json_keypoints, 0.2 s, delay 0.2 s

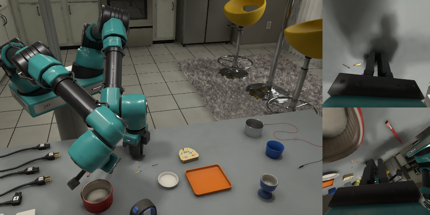R 747 -209 873, -45 48 -75, -89 -33 32, 12. L 725 -76 814, -2 0 -100, -40 92 1, 12. Camera 1306 -514 1451, -61 59 -53, 69 72 1
{"right": {"points": [801.0, -266.3, 963.9, 761.3, -203.3, 868.5, 733.0, -213.9, 878.5]}, "left": {"points": [727.3, -76.0, 934.4, 718.9, -61.2, 814.6, 731.6, -90.6, 814.3]}}

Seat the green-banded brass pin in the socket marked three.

{"right": {"points": [801.0, -266.4, 963.8, 761.3, -203.3, 868.4, 733.0, -213.9, 878.5]}, "left": {"points": [728.7, -75.1, 942.1, 719.0, -61.1, 822.2, 731.8, -90.4, 822.1]}}
